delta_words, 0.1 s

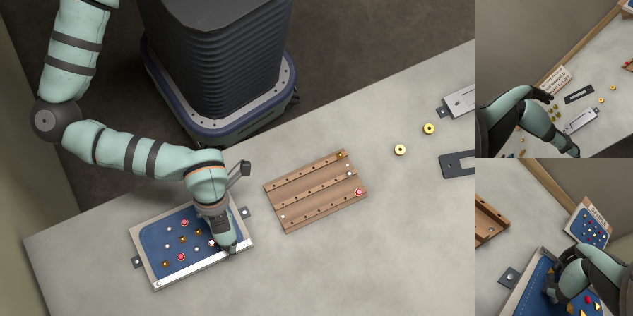R -25 1244 155, 0 100 0, 25 0 -97, 2, tips 15 29 91, 15 51 91, 5 36 59. L 424 970 522, 0 100 0, -54 0 84, 81, tips 13 10 103, 18 -89 104, 3 -90 105. Base. Camera 1265, 0 97 25, 100 0 0

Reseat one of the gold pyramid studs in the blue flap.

R right 1 up 2 tipaway 0 close 2t500507497i501495498m500501499 L right 0 B500500500
